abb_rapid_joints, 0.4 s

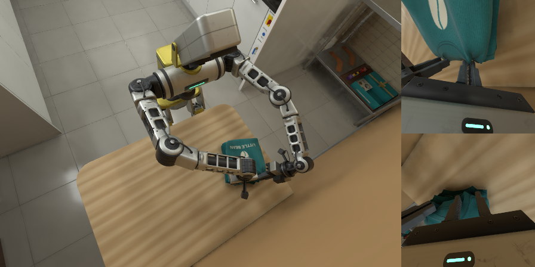R joints 101 8 -107 67 -77 70 -102, 547 4 886, 14 11 -98, -35 -92 -15, 33. L joints 100 13 -128 38 -24 80 147, 579 101 892, -18 -48 -86, 67 59 -46, 4. Torso joints 330. Base. Camera 543 -330 1768, -30 30 -91, 50 86 12
T_ROB_R: MoveAbsJ [101.1,7.8,-107.4,66.9,-76.6,70.3,-101.9], vmax, fine, tool0;
T_ROB_R: g_MoveTo 33.3;
T_ROB_L: MoveAbsJ [100.3,12.7,-128.3,38.2,-23.6,80.1,146.5], vmax, fine, tool0;
T_ROB_L: g_MoveTo 4.3;
Set_torso [330.1];
Set_base [0.0,0.0,0.0];

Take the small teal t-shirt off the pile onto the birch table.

T_ROB_R: MoveAbsJ [100.1,6.0,-107.9,64.3,-76.6,71.3,-102.6], vmax, fine, tool0;
T_ROB_R: g_MoveTo 32.2;
T_ROB_L: MoveAbsJ [100.1,12.5,-128.3,37.7,-23.6,80.3,146.4], vmax, fine, tool0;
T_ROB_L: g_MoveTo 5.9;
